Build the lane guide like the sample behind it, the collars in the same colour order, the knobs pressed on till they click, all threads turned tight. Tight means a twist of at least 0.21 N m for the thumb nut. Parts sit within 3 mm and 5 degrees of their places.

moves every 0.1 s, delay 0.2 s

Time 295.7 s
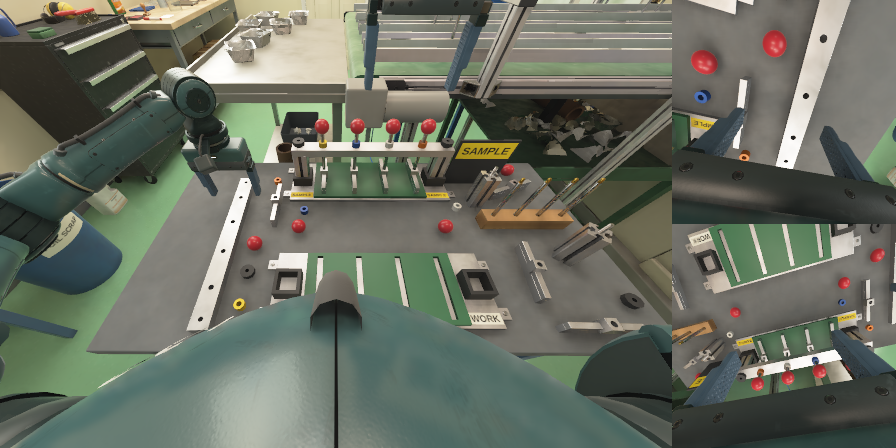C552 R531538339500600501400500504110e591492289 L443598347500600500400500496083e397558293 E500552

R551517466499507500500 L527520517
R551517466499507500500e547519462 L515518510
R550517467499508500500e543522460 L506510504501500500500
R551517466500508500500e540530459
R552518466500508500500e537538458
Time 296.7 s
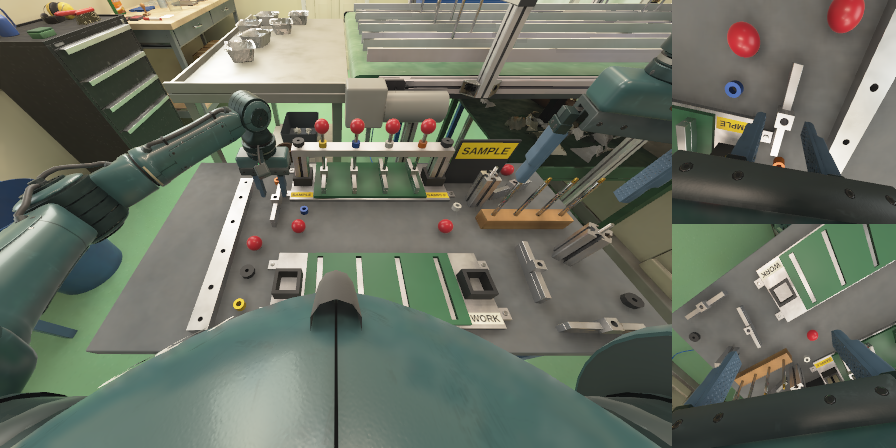C552 R585557305499600501405499532110e634527249 L457608357500600500400500496044e409561300 E500552

R517505490499502499500
R515505490500502499500
R515505491500502499500
R515504491500503500500e500510486 Le500501500
R519506488500503500500e500508479
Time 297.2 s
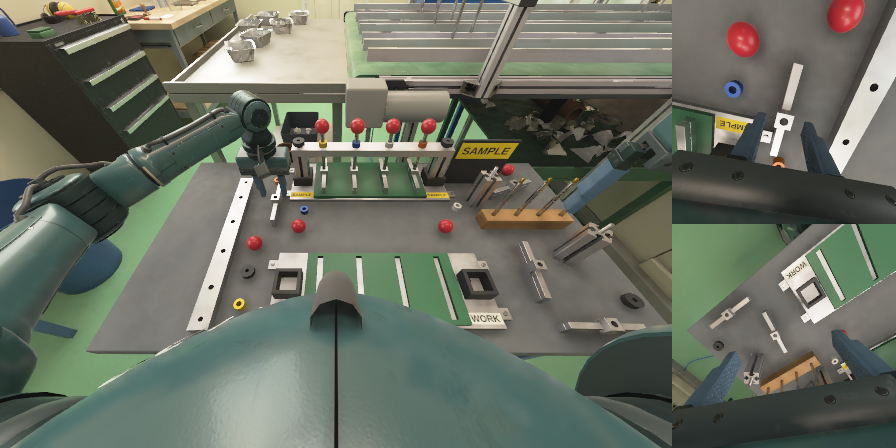C552 R596561297499600501407499537110e636539241 L457608357500600500400500496044e409561300 E500552

R532511479499505500500e499509462
R539513474500506499500e496509453
R533511478500505499500e494505462
R523507485500504499500e495504473
R511503493500502500500e497500488
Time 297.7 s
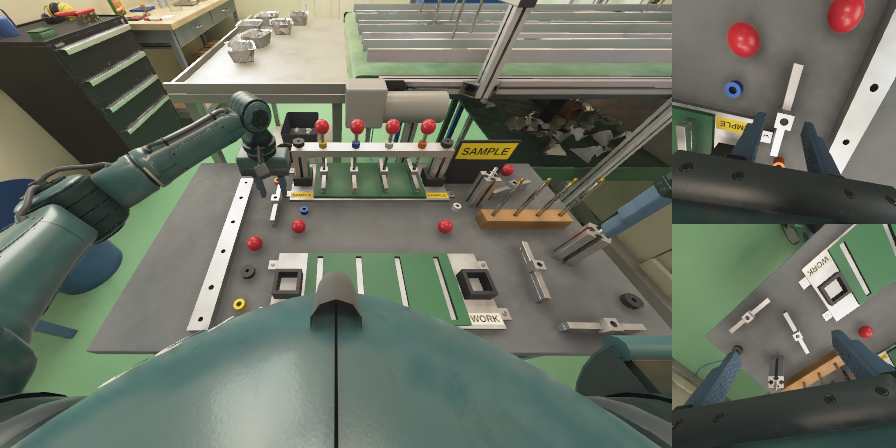C552 R609565290499600501410499544110e635543227 L457608357500600500400500496044e409562300 E500552

hold
hold
hold
hold
L500509501500501500500
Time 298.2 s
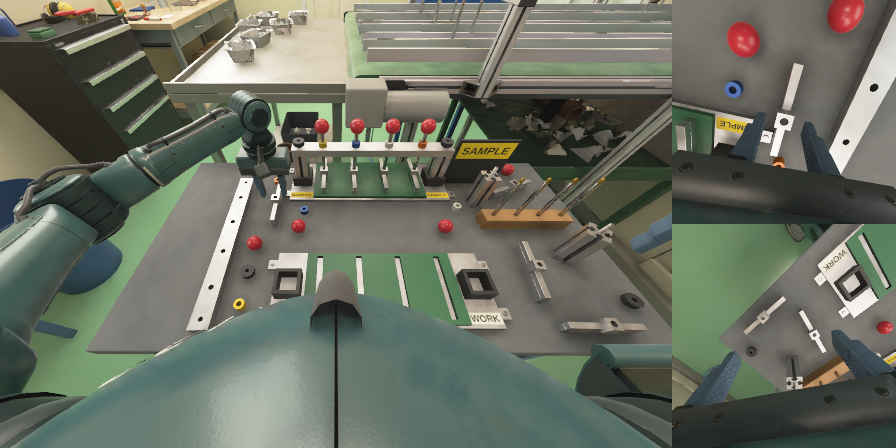C552 R615567286500600501412499547110e634544220 L457608357500600500400500496044e409562300 E500552

L499518502
L499522501500501500500
L500520500
L500512500
hold
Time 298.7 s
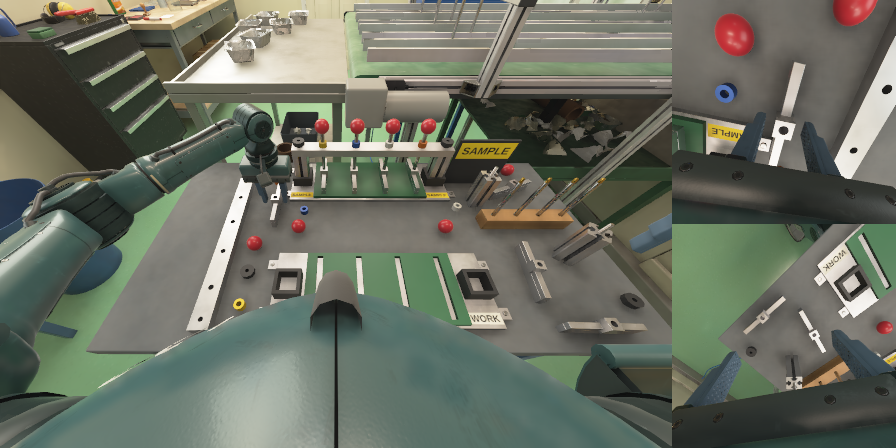C552 R615567286500600501412499547110e634544220 L457615357500600500400500497044e409564299 E500552

hold
L500500500
L500500500500500500460
L500500500500500500460
L500500500500500500461
hold
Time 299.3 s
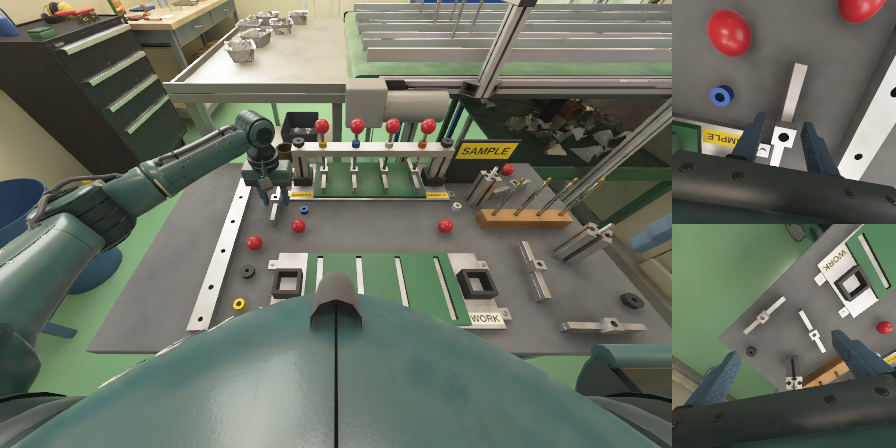C552 R615567286500600501412499547110e634544220 L456617357500600500400500497039e410565299 E500552

hold
hold
L500498500
L500489499
L502478497
L507469488
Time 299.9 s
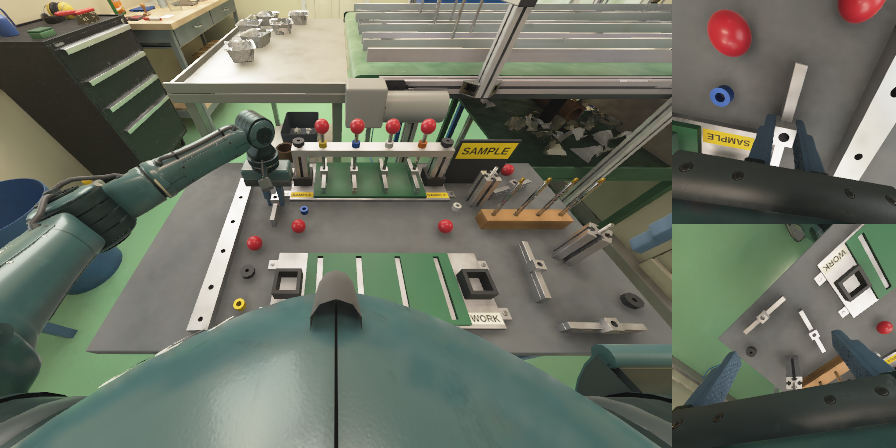C552 R615567286500600501412499547110e634544220 L456617357500600500400500497022e410565299 E500552

L514467476
L521478463e493496498
L526491453e494503496
L528499448e497504497
L528500448e499498500
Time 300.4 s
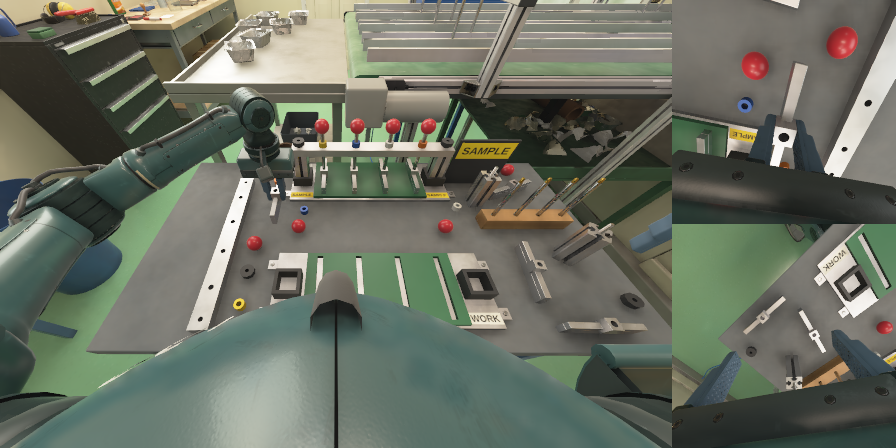C552 R615567286500600501412499547110e634544220 L462604348500600501400500497022e407562299 E500552

L529500447499500499500e503495503
L529500447e507495505
L530501446e513499507
L530501448e517494511
L526505453e520498510
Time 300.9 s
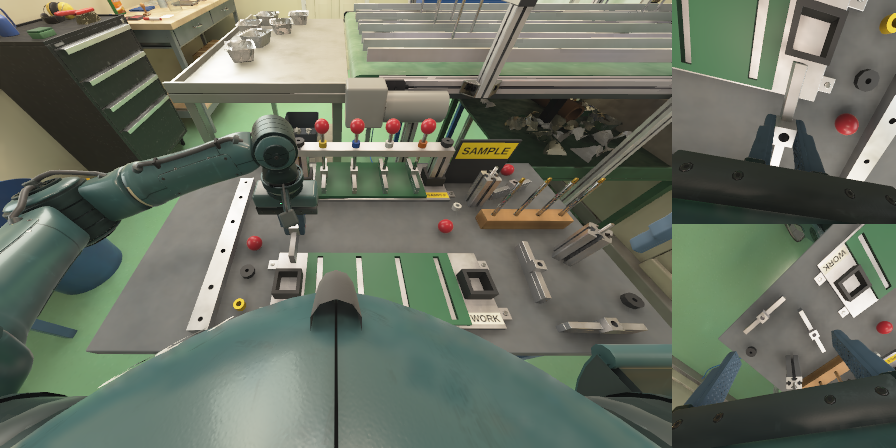C552 R615567286500600501412499547110e634544220 L479603317500600501400500497022e409561300 E500552

L522510459e521505507
R500500500 L515517473
L507519488
L502513497
L500505500
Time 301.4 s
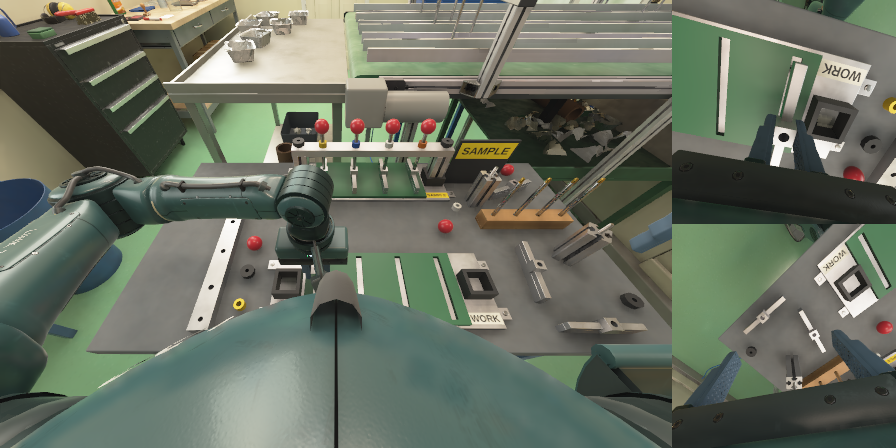C552 R615567286500600501412499547110e634544220 L490608298500600501400500497022e417563303 E500552

hold
hold
hold
L498500501500501500500
L496501502499501500500
L497503501
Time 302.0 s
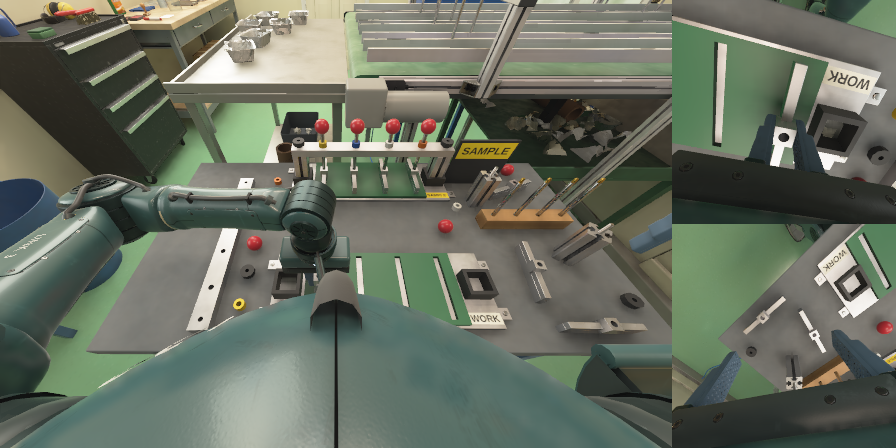C552 R615567286500600501412499547110e634544220 L491611297500600500400500497022e417565302 E500552

L499505500
L500506500
L500506500
L500505500
L500503500
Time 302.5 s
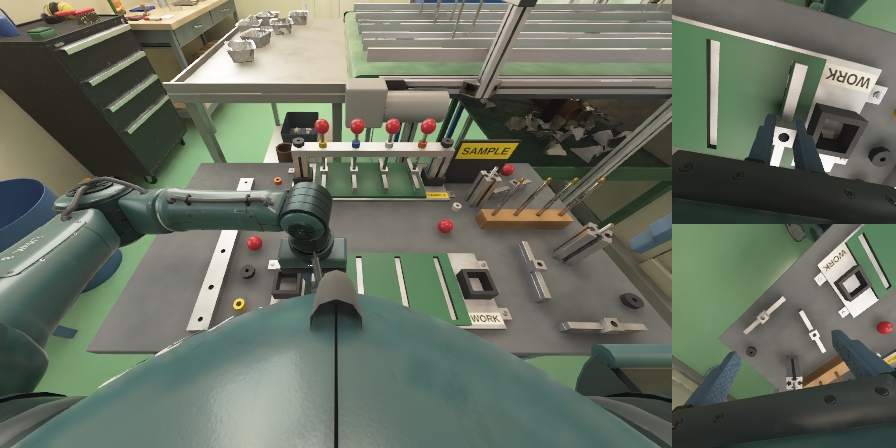C552 R615567286500600501412499547110e634544220 L490613298500600499400500498022e415566302 E500552

hold
hold
L500500500500500500500
hold
hold
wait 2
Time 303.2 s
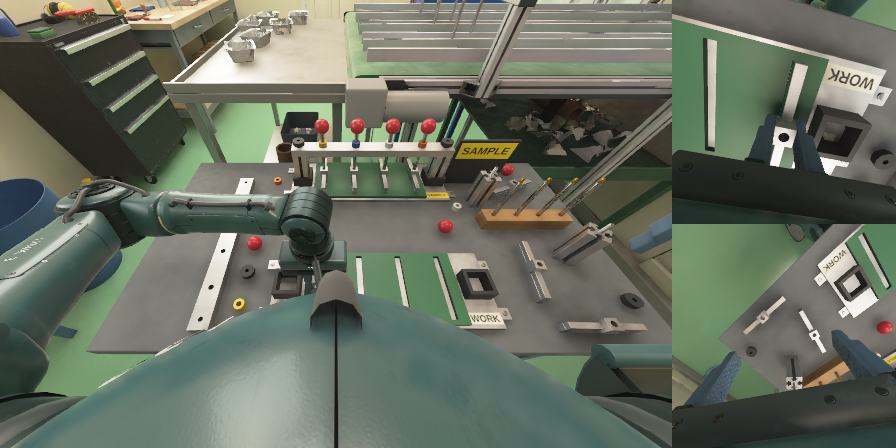C552 R615567286500600501412499547110e634544220 L490614298500600500400500498022e415566301 E500552

hold
hold
hold
L500500500500500500519
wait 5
R499510506500498500460 L500489499
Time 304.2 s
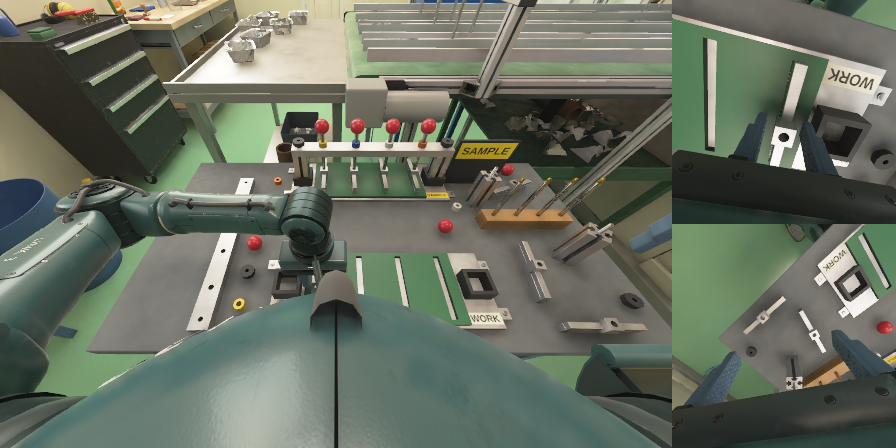C552 R615567286500600501412499547110e634544220 L490614298500600500400500498041e416566301 E500552

R497521514500495500460e502492502 L498476499
R495532521500491500460 L488466500e490480503
R494540527500489500460 L474462501e474465499
R493546531500488500460 L459465502e457465488
R494549532500488500461 L449472502e450474476
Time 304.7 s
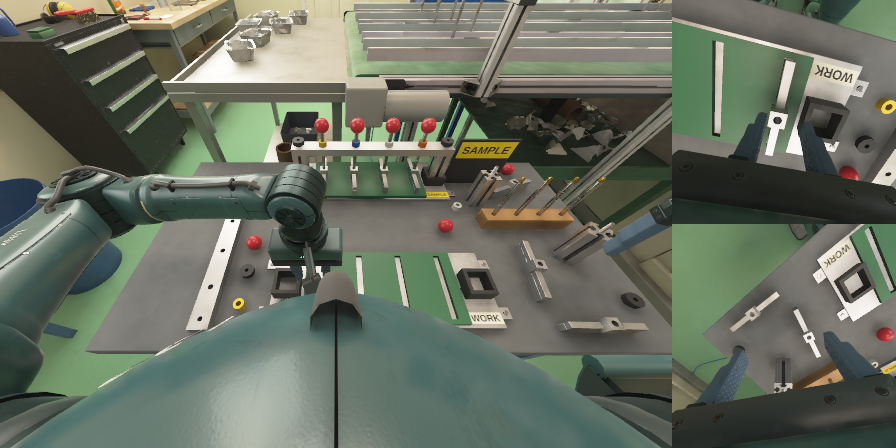C552 R614577292500600501408499538088e634541221 L486603298500600500400500498041e414562302 E500552

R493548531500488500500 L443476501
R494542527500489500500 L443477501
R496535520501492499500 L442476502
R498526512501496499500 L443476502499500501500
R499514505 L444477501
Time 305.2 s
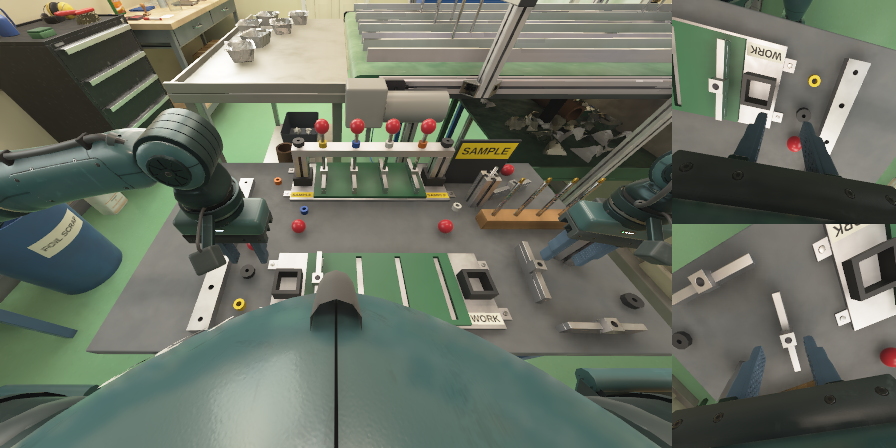C552 R610602308500600499402500518044e636539237 L458589298500600501400500498041e388548288 E500552

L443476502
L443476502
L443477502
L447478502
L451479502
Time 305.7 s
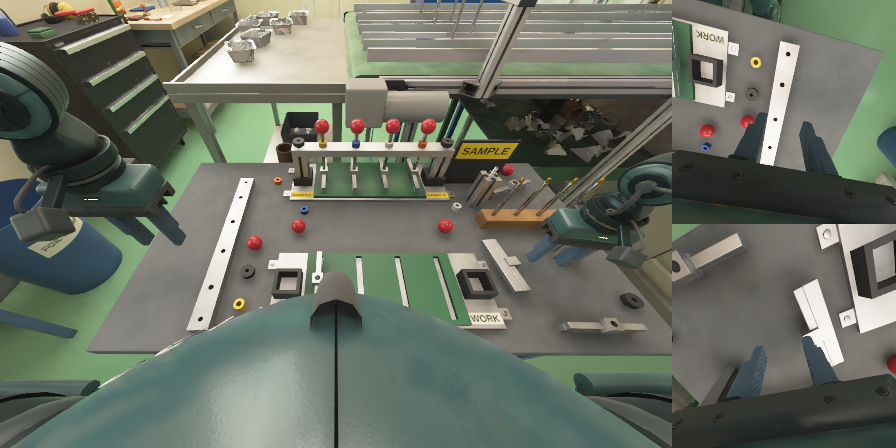C552 R609607310500600500401500516044e636540241 L428576298500600500400500498041e370540259 E500552

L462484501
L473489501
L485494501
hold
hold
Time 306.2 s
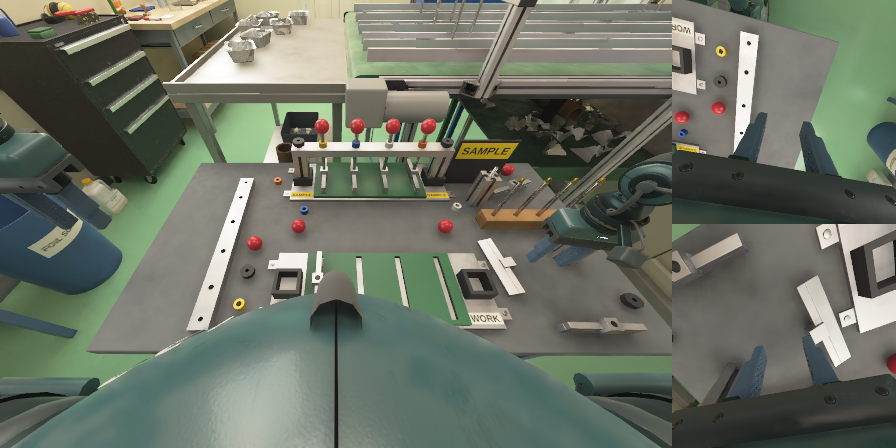C552 R609607310500600500401500516044e636540241 L407567298500600500400500498041e366537241 E500552

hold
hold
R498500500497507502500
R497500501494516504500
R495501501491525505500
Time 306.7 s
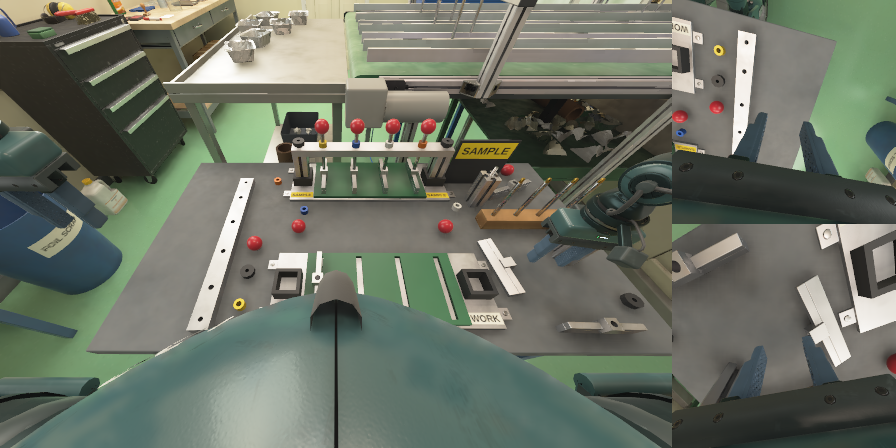C552 R609607310500600500401500517044e636540241 L407567298500600500400500498041e366537241 E500552

R493501501489531507500
R491500503489534509500
R490500504489536510500
R490500504489537511500
R490499505491537512500
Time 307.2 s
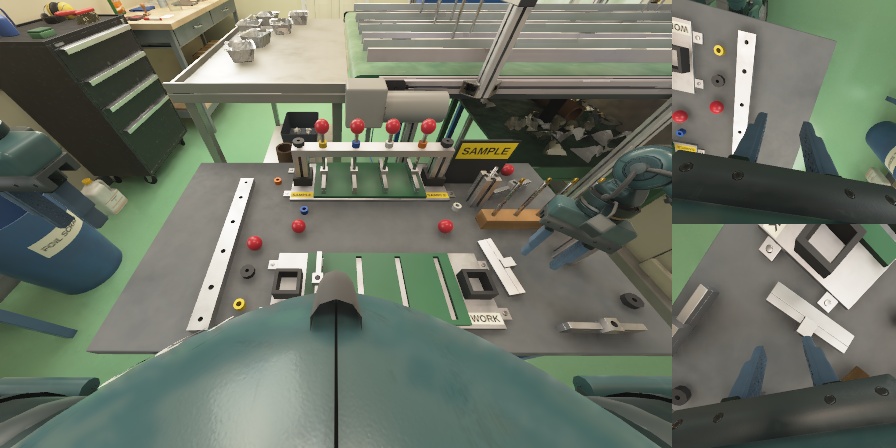C552 R606607311483598486424496564044e635540247 L407567298500600500400500498041e366537241 E500552

R491499505492535512500
R492500505493533512500
R494504505495525509500
R497508503497516506500
R498507502
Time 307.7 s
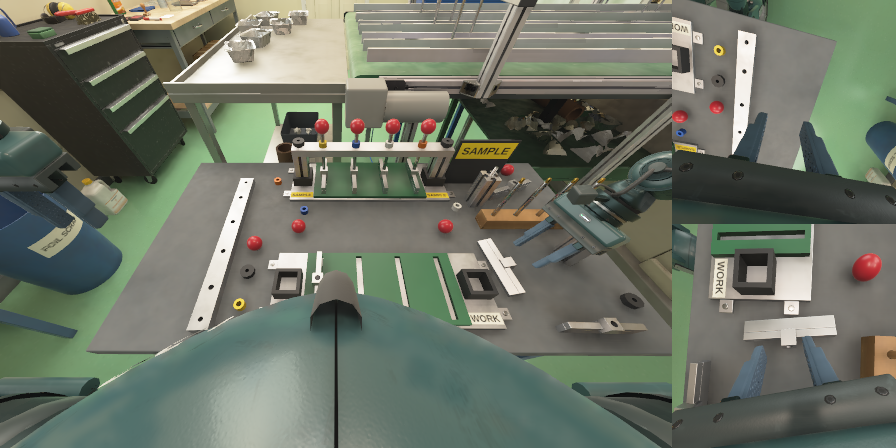C552 R601607314453588492481499598044e635541246 L407567298500600500400500498041e366537241 E500552

R500503501500502500500
hold
hold
R500509500
R499519500
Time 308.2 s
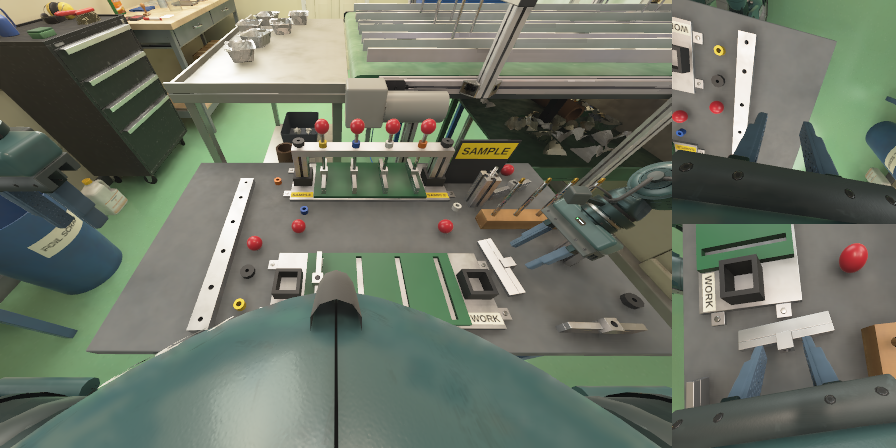C552 R600609314451587494488500599044e635541246 L407567298500600500400500498041e366537241 E500552

R499524500500501500500
R500521499
R500512499
R500504500
hold
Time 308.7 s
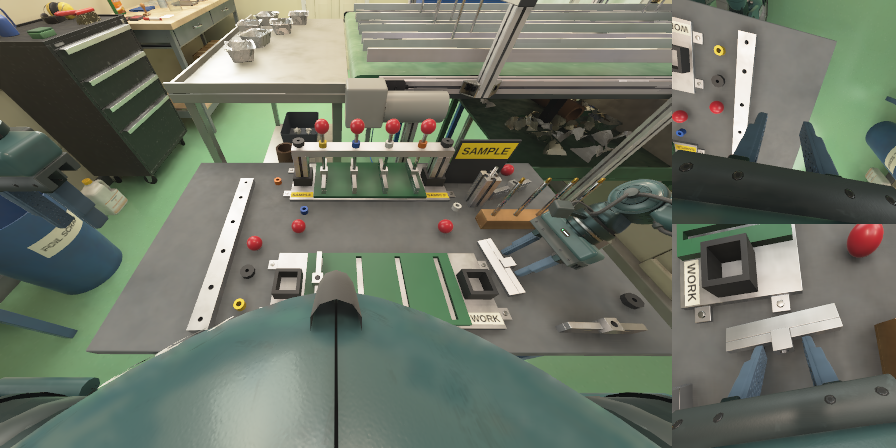C552 R600619314451587494489500599044e635542248 L407567298500600500400500498041e366537241 E500552

hold
R500500500501500500460
R500500500501500500460
R500500500500500500460
R500500500499500500467
hold
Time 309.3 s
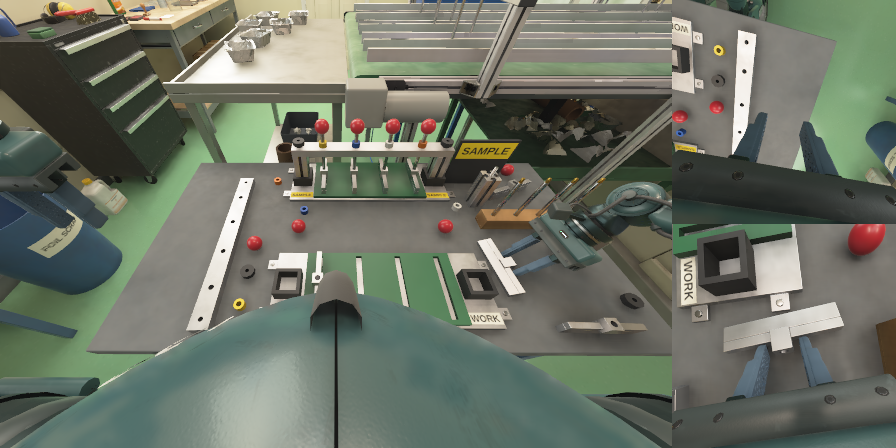C552 R600619314451587495489499599033e635542248 L407567298500600500400500498041e366537241 E500552

R500500500500500500500
R500498500
R499488500
R497476500500500499500
R490465498500500496500
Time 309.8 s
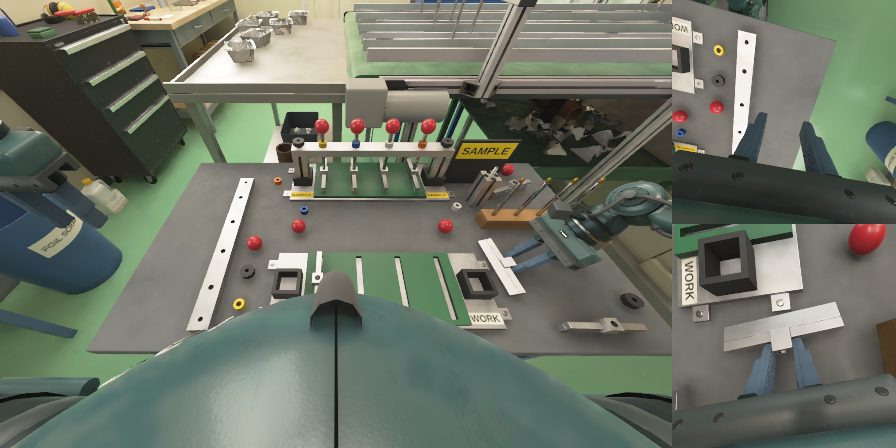C552 R600618314451587494488500599022e635542248 L407567298500600500400500498041e366537241 E500552

R480459497500501492500
R465468495501501485500
R452481493501501480500
R446492492501501478500
R445497492502502477500
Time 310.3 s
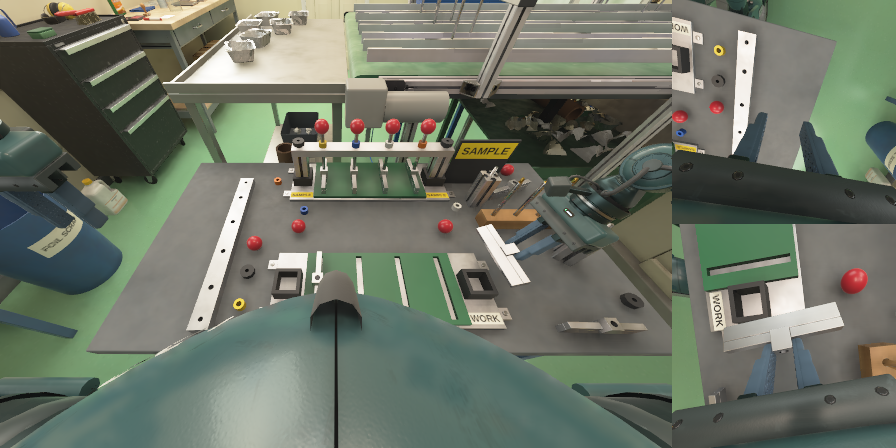C552 R589602312467594496489500599022e635540244 L407567298500600500400500498041e366537241 E500552

R444499492502502477500e482502566
R445499492501502477500
R446498491501502477500
R447498491501502478500
R447498491501502478500
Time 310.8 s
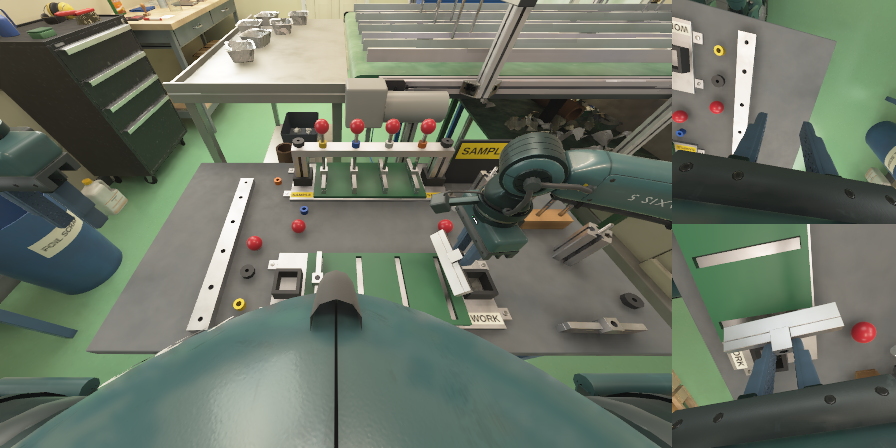C552 R557600307513599501493500600022e621542282 L407567298500600500400500498041e366537241 E500552

R446497491501502478500
R445496491501502478500e401486552
R445496490501502478500e395468536
R448499491501501478500e396465518 Le500500499
R452504492500501480500e403473502 L500501499
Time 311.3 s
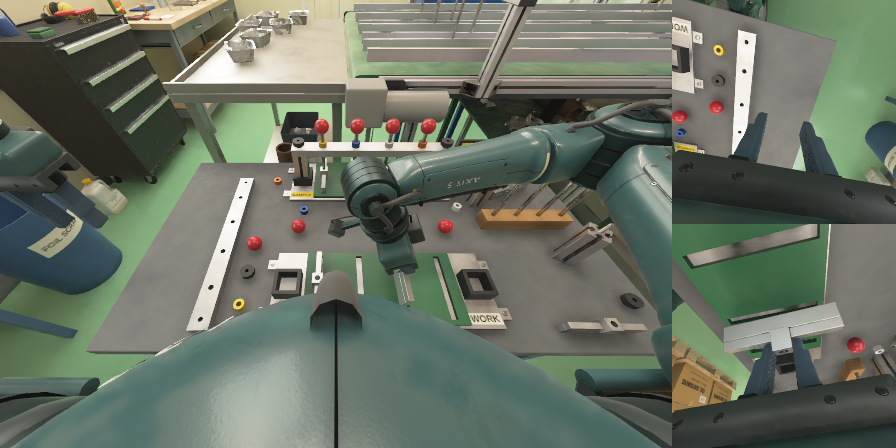C552 R529599301553585502497500600022e572537313 L407568298500600500400500498041e366537241 E500552

R465511494500501486500e427487494
R481517497501500494500e457494493
R494516498e481499496
Re494500499
R500501500499500500500
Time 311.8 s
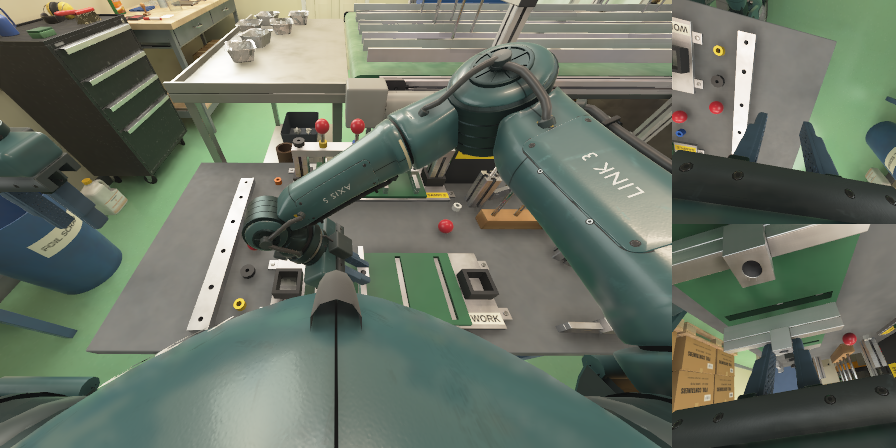C552 R514604299570571502498499600022e540529311 L407567298500600500400500498041e366537241 E500552

hold
hold
R500501500500500501500
R501502501500500503500
R502504501
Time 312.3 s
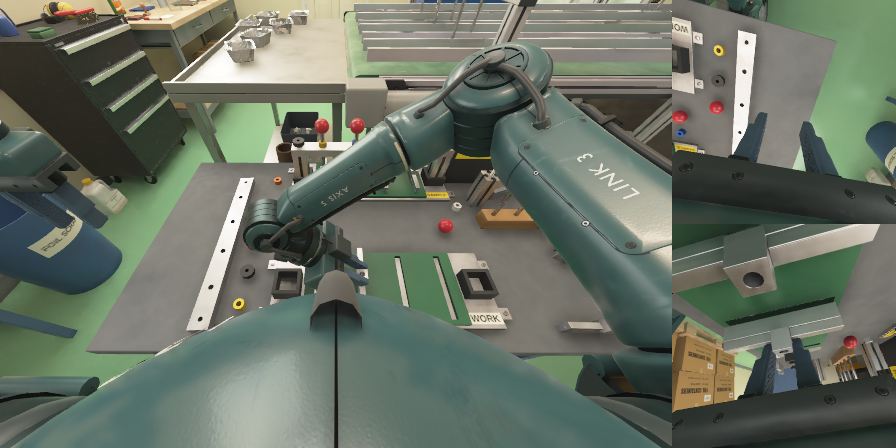C552 R514605299570572501498500600022e540529311 L407567298500600500400500498041e366537241 E500552

R501505501
R500505500
R500505500
R500505500
R500506500
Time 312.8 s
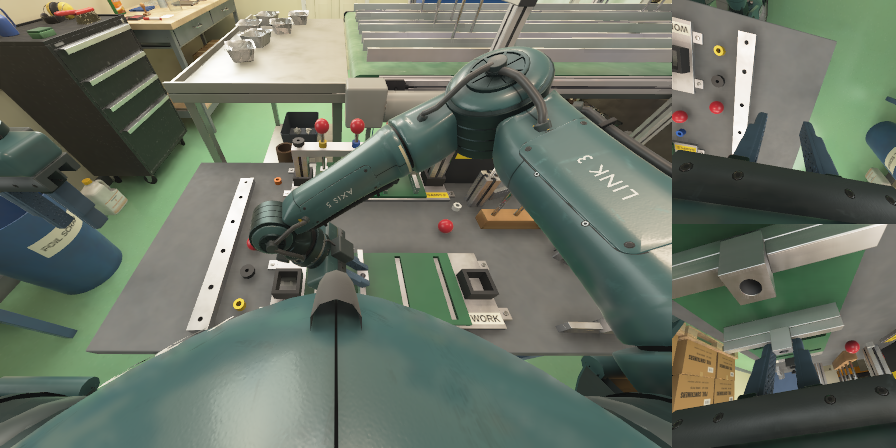C552 R514607299568573501498500600022e541531312 L407567298500600500400500498041e366537241 E500552

R499505500
hold
hold
R500500500500500500500
hold
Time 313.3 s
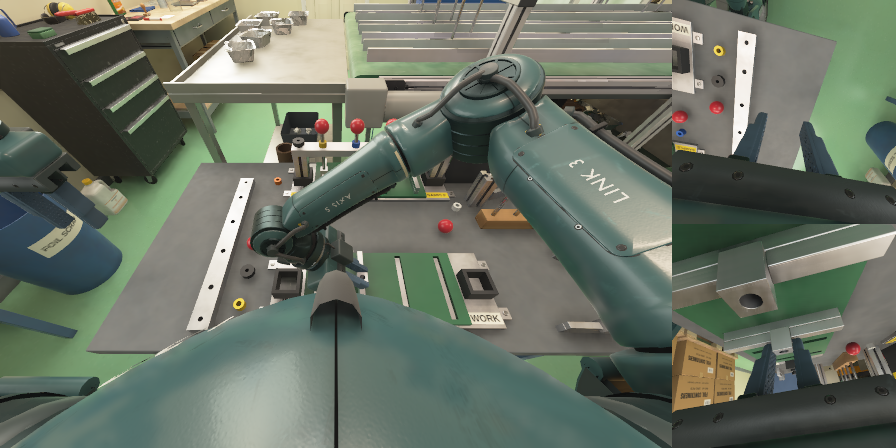C552 R514609299569573502498499600022e540532312 L407567298500600500400500498041e366537241 E500552

hold
hold
R500500500500500500518
hold
hold
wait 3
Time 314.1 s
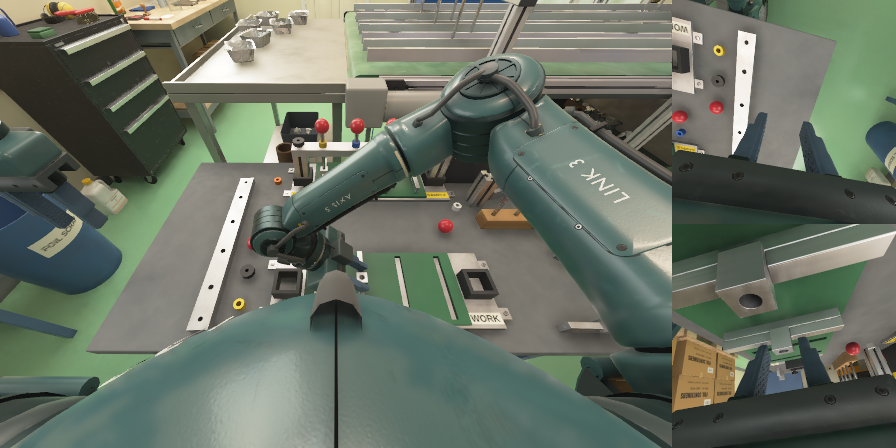C552 R514609299569573502499499600040e540532312 L407567298500600500400500498041e366537241 E500552

R505493500500500501504
R514487500500500502500
R530489501500500505500
R545496502500500508500
R555500502500500510500
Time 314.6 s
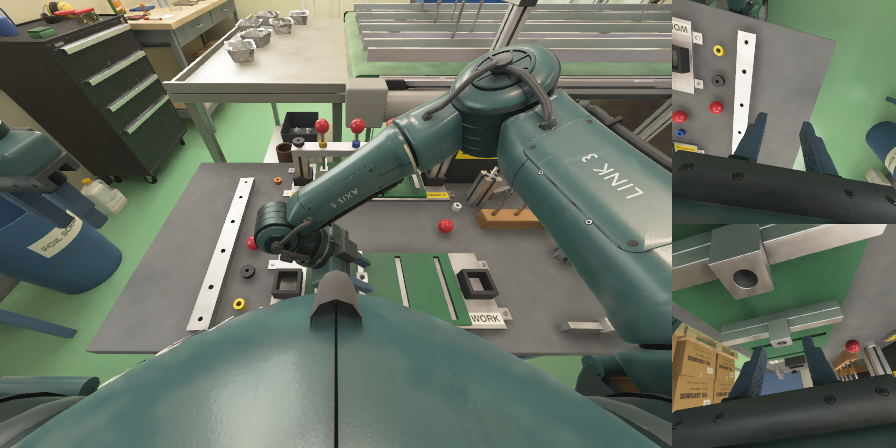C552 R517606299568574502498499600044e544529312 L407567298500600500400500498041e366537241 E500552

R558500502500500511500
R559499501500500511500
R558499500500500511500
R559500497499500511500
R558500495499500511500e578497445
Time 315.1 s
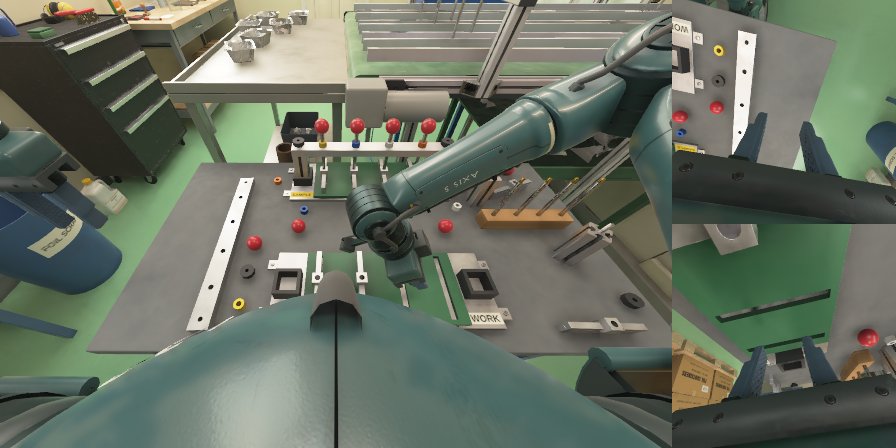C552 R548605301551586502498499600044e589521305 L407567298500600500400500498041e366537241 E500552

R556499492500500510500
R553498490500501510500
R548499489500501509500e552520421
R544499488500500508500e540527419
R540499488500500507500e528543421
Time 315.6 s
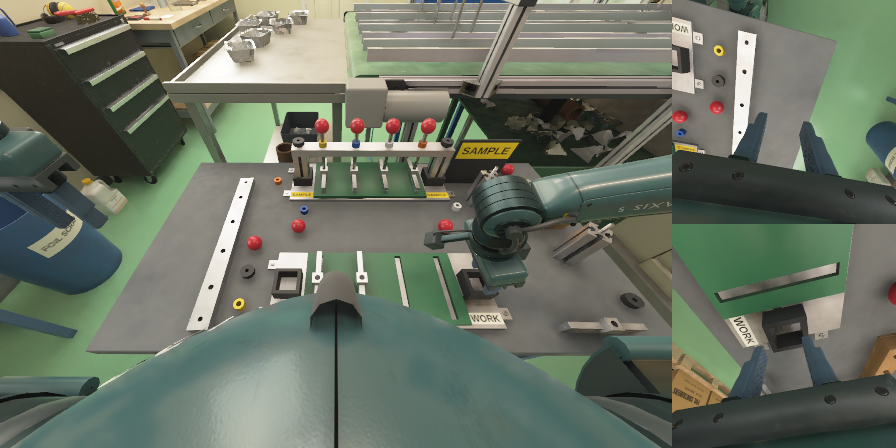C552 R577605297532595501498500600044e627525269 L407567298500600500400500498041e366537241 E500552

R539500487500500507500
R542500484499500507500e503549423
R544499482499500507500e494537427
R550499479499501508500e486527431
R553499478500501509500e481523439
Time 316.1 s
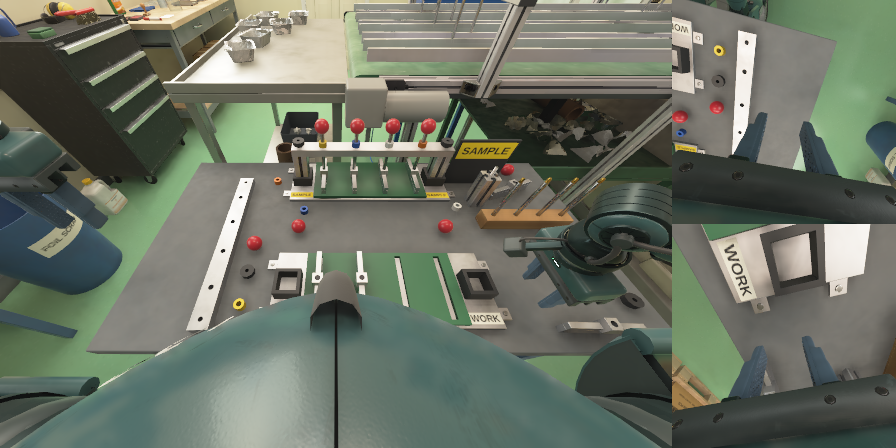C552 R599604291518598501497499600044e635549227 L407567298500600500400500498041e366537241 E500552

R550499479500500509500e482517455
R543500482500500508500e485513470
R530505488500500505500
R517508493500500503500
R507506497
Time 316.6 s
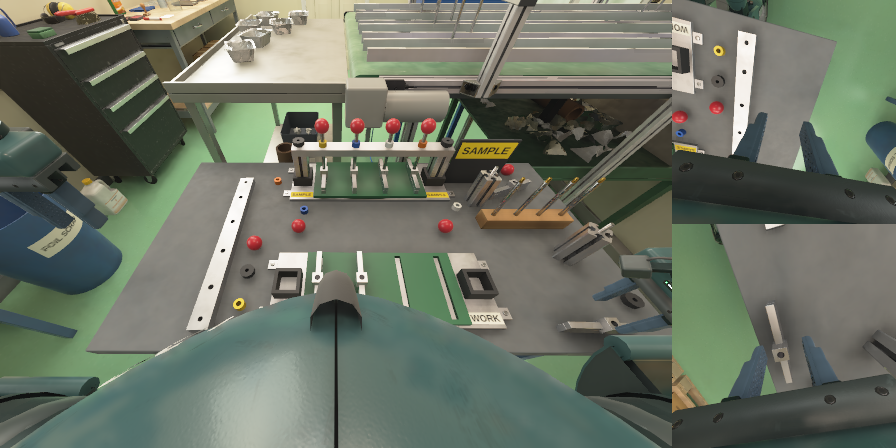C552 R622604281503600501498499600044e628557206 L407567298500600500400500498041e366537241 E500552

hold
hold
hold
hold
R500510500
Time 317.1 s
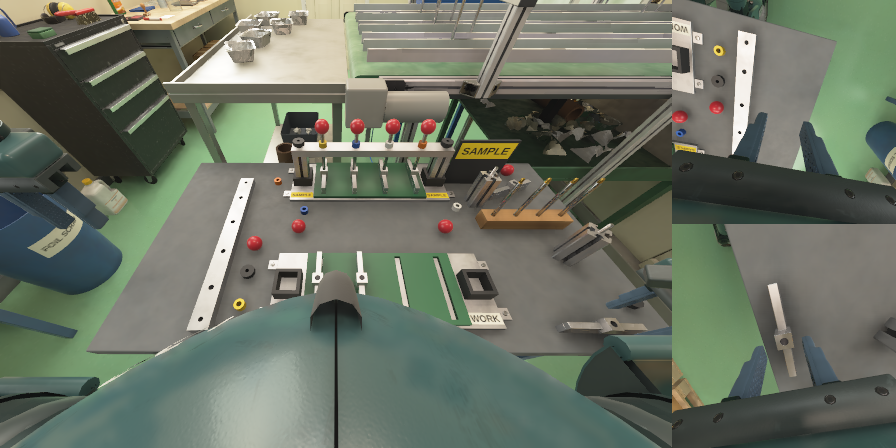C552 R627607280500600501498499600044e626557204 L407567298500600500400500498041e366537241 E500552

R500520501500501500500
R500524501e500502501
R499521501500502500500e500503501
R499513500e500501501
hold
